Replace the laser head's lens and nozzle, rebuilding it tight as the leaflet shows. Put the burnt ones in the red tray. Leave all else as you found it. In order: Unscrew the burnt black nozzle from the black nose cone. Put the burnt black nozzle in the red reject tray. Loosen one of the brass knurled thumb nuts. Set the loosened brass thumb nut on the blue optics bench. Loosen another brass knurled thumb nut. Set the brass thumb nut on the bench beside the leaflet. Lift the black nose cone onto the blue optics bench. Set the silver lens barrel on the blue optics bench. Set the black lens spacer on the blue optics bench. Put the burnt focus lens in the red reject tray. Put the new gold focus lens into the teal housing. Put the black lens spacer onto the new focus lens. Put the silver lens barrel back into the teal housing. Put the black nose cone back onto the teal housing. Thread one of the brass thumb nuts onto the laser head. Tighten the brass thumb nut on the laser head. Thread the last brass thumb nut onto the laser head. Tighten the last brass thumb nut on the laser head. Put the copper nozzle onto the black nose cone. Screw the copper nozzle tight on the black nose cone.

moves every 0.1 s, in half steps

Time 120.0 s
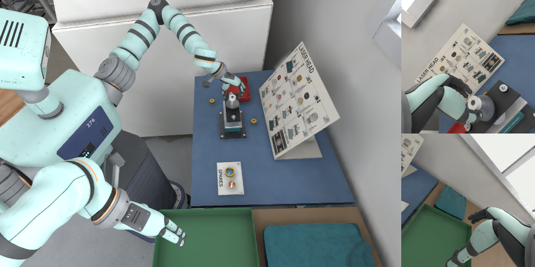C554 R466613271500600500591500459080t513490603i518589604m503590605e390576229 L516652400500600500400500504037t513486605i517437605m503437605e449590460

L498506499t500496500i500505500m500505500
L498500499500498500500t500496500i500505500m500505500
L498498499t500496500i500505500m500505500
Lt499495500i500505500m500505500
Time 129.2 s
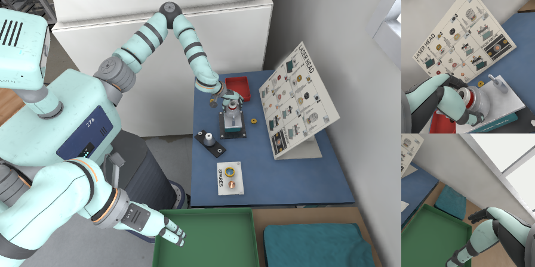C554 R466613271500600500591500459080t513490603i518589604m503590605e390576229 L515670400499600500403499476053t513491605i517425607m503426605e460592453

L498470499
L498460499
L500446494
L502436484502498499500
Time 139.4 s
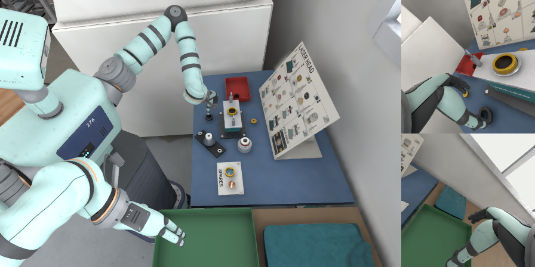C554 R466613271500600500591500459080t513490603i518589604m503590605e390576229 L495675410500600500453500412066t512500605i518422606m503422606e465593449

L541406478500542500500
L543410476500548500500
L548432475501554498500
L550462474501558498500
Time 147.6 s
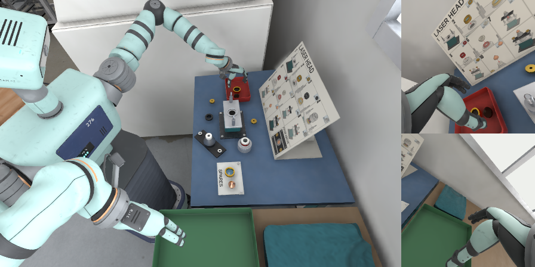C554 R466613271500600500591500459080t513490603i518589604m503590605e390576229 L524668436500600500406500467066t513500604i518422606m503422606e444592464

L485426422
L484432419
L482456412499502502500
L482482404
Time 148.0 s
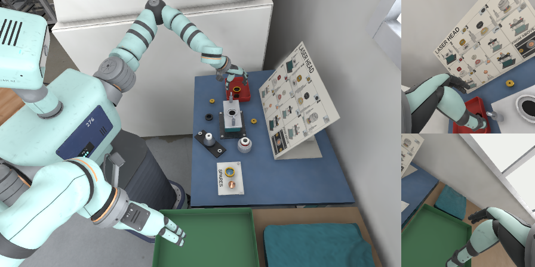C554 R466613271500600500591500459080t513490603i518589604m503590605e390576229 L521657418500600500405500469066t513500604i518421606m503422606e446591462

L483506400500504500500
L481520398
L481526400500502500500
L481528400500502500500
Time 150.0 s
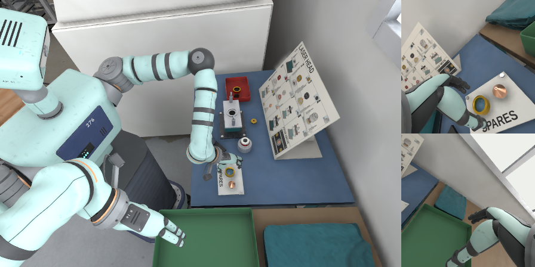C554 R466613271500600500591500459080t513490603i518589604m503590605e390576229 L507688337500600500403500475066t513500604i518421606m503422606e488604394

hold
hold
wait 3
L499498504
hold
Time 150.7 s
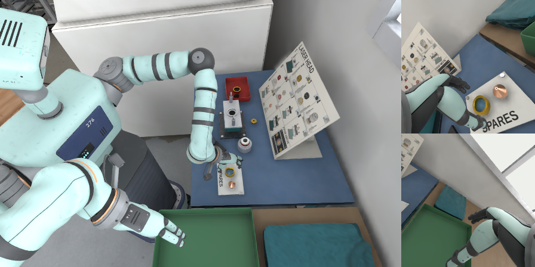C554 R466613271500600500591500459080t513490603i518589604m503590605e390576229 L507688337500600500403500475066t513500604i518421606m503422606e488604395

hold
hold
L500504500500502500500t500495500i499504500m500505500
L502510501
L499516502500502500500t500495500i500504500m500505500
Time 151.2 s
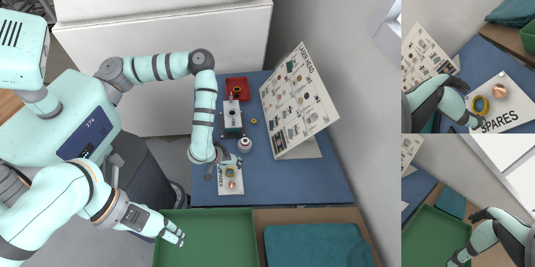C554 R466613271500600500591500459080t513490603i518589604m503590605e390576229 L508689337500600500403500476059t513497604i518424606m503425606e488605395

L499518502500502500500t500495500i500504500m500505500
L499518502500502500500t500495500m500505500
L498516501t500495500i500504500m500505500
L498512501t500496500i500504500m500505500
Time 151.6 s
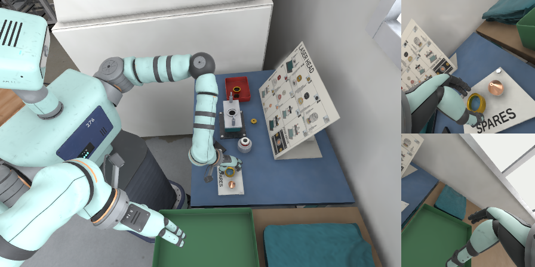C554 R466613271500600500591500459080t513490603i518589604m503590605e390576229 L508694337500600500403500477049t513491604i518428606m503431606e488608394

L499508502t500496500i500504500m500505500
Lt500496500i500504500m500506500
Lt500496500i500505500m500506500e500496494
L498496501500498500500t500496500i500505500m500506500
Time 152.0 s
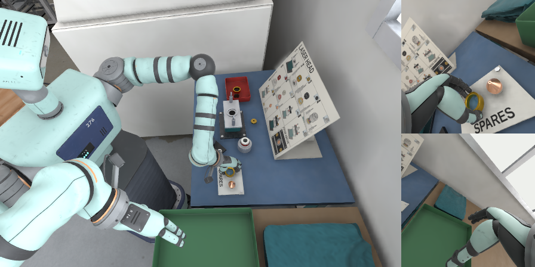C554 R466613271500600500591500459080t513490603i518589604m503590605e390576229 L508695338500600500403500477039t513487605i518434606m503438606e488608393

Lt500499500i500505500m500503500e499492489
Lt500501500i500506500m500500499
L498498499500498500500i500506500
Lt500496499i500502499m500503499
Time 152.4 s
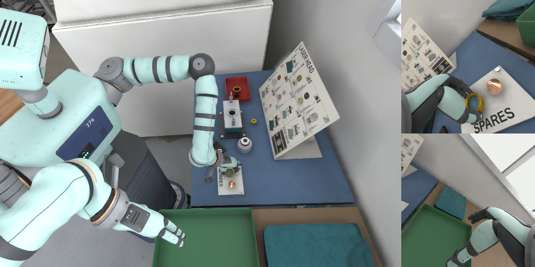C554 R466613271500600500591500459080t513490603i518589604m503590605e390576229 L508695337500600501403500476037t513489605i518439606m503439605e488607392

L499496502t500490499i500503499m500504500
L499490502
L498480501t500492499
L497466505t501492499i500504499m501504499
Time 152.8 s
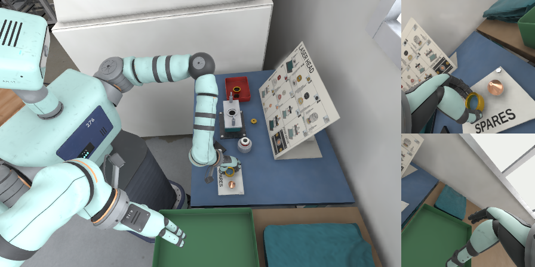C554 R466613271500600500591500459080t513490603i518589604m503590605e390576229 L508694338500600500403500476035t513487604i518439605m503440606e488606392

L499452512t501491499i500505499
L503436534
L506426557
L507426574t500490499i499506499m500505498
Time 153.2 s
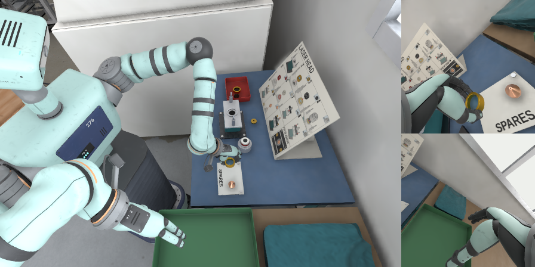C554 R466613271500600500591500459080t513490603i518589604m503590605e390576229 L509681344500600500403500476035t513486604i518439605m504440606e486596402

L507430583500498500500t500488498
L509430585t501487498i499507499
L509430583
L509430583
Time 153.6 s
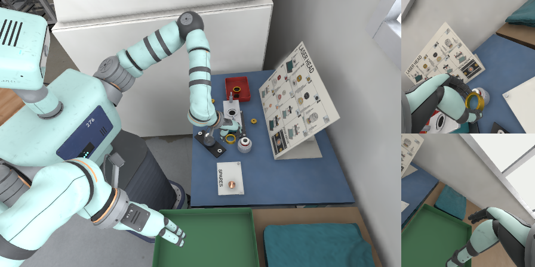C554 R466613271500600500591500459080t513490603i518589604m503590605e390576229 L511666362500600499403500476034t513486604i517439605m503440605e479586422

L509432585m500505498
L510444589
L509462593
L509494593
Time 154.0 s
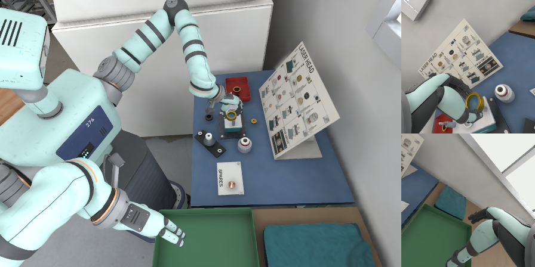C554 R466613271500600500591500459080t513490603i518589604m503590605e390576229 L513655382500600500403500476034t514486604i517439605m503440605e467584442

L509526585
L507550566
L504560549
L502548532
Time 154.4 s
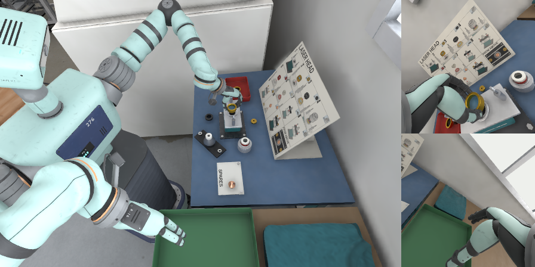C554 R466613271500600500591500459080t513490603i518589604m503590605e390576229 L515665397500600500403500475034t514486604i517439605m503440605e461589451

L499530518
L497516512
L498508506t499487498
hold
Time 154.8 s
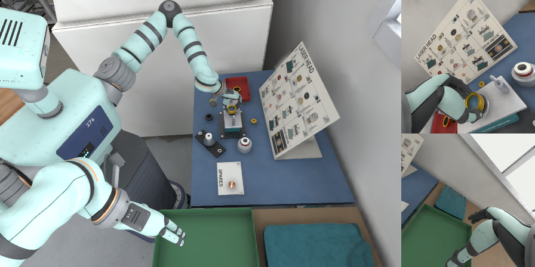C554 R466613271500600500591500459080t513490603i518589604m503590605e390576229 L516670400500600500403500475034t513486604i517439605m503440605e461590452

L498500499
hold
hold
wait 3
L496494499
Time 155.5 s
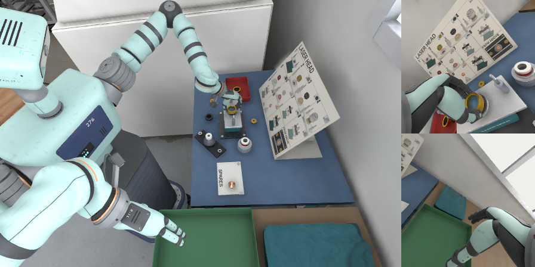C554 R466613271500600500591500459080t513490603i518589604m503590605e390576229 L516670400500600500403500475034t512486604i517439605m503440605e461590452

hold
hold
hold
L500500500
L502502501
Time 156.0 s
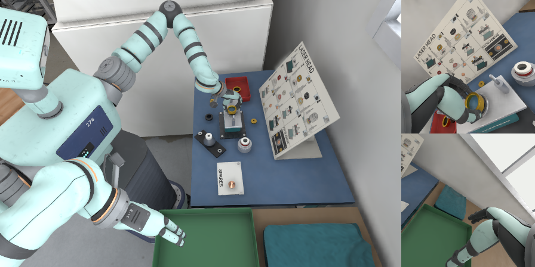C554 R466613271500600500591500459080t513490603i518589604m503590605e390576229 L516671400500600500403500475034t512486604i517439605m503440605e461590452

L500502500500494500500
L498504499500488500500
L498504499500480500500
L498502499501472498500
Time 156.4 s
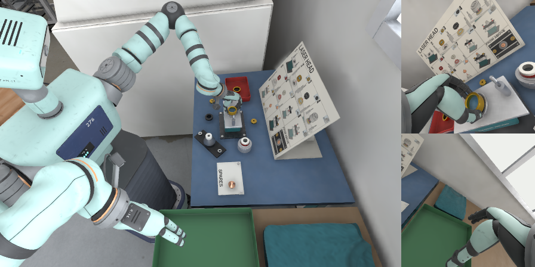C554 R466613271500600500591500459080t513490603i518589604m503590605e390576229 L516672400500600500407500464034t512486604i517439605m503440605e463591450

L498502499501466498500
L498502499500464500500
L498502499500466500500
L496500499502470501500t502488498
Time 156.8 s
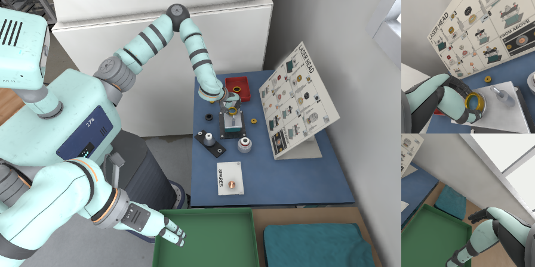C554 R466613271500600500591500459080t513490603i518589604m503590605e390576229 L516673400500600500419500441034t512486604i517439605m503440605e468591445

L496500499502478501500
L498500499500486500500
hold
hold
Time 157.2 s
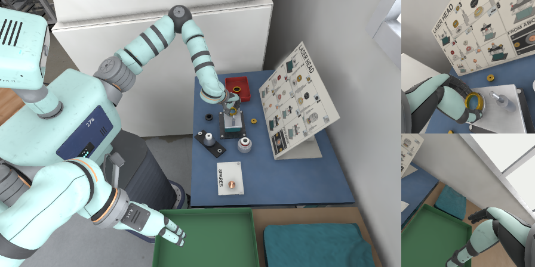C554 R466613271500600500591500459080t513490603i518589604m503590605e390576229 L516674400500600500425500434034t513486604i517439605m503440605e470591442

Lt501491499i500505499m500504499
Lt500497500i500502500m500501500
L498496499500498500500t500501500i500499500m500499500
Lt500501500i500499500
L498496499t500502500i500498500m500498500
L498492499500498500500t500502500i500498500m500497500
